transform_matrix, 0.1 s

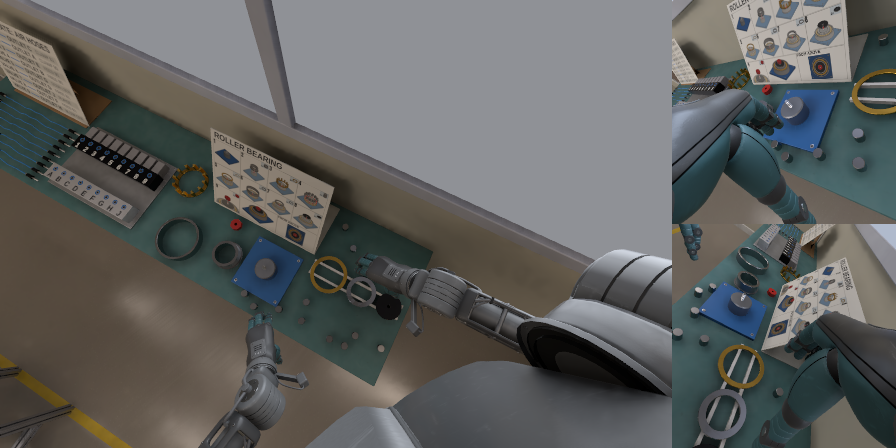R 219 -177 250, 0 1 -100, 96 29 1, 96, tips 15 -12 123, 21 106 124, 4 106 125, -13 107 122. L 270 123 190, 0 0 -100, -96 29 0, 96, tips 15 12 123, 21 -106 124, 4 -106 125, -13 -107 122. Base. Head -37 72. Camera 201 -31 1028, 25 -19 -95, -60 -80 0
right matrix: -0.293 0.956 0.002 0.219 0.956 0.293 0.013 -0.177 0.012 0.005 -1.000 0.250; gripper: 0.096; thumb: 0.015 -0.012 0.123; index: 0.021 0.106 0.124; middle: 0.004 0.106 0.125; ring: -0.013 0.107 0.122
left matrix: -0.293 -0.956 0.005 0.270 -0.956 0.293 0.003 0.123 -0.005 -0.003 -1.000 0.190; gripper: 0.096; thumb: 0.015 0.012 0.123; index: 0.021 -0.106 0.124; middle: 0.004 -0.106 0.125; ring: -0.013 -0.107 0.122
base: 0.000 0.000 0.000
head: -0.643 1.252

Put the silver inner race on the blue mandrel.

right matrix: -0.294 0.956 0.001 0.219 0.956 0.294 0.011 -0.177 0.010 0.005 -1.000 0.250
left matrix: -0.293 -0.956 0.004 0.271 -0.956 0.293 0.002 0.123 -0.003 -0.003 -1.000 0.190
base: 0.051 0.024 -0.120
head: -0.643 1.285
